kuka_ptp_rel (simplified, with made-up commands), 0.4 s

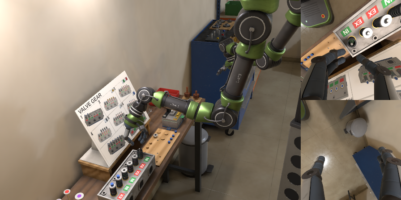R joints 20 21 71 -13 -114 -19, 558 -415 960, 27 -10 -96, 96 -1 27, 126, tips 0 -75 146, 12 74 147, -12 74 147. L joints 25 6 98 -28 -75 -134, 483 462 1004, -1 0 -100, 34 94 0, 26, tips 0 22 146, 12 -21 147, -12 -21 147. Torso joints 813. Base. Camera -413 1164 1867, 64 -58 -50, -70 -71 -8

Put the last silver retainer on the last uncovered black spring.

R: PTP_REL {A1 0.12, A2 -0.13, A3 0.23, A4 0.01, A5 -0.03, A6 -0.13}
L: PTP_REL {A1 -11.61, A2 2.41, A3 -8.55, A4 -5.36, A5 -2.67, A6 15.25}
L: GRIP(26.0)
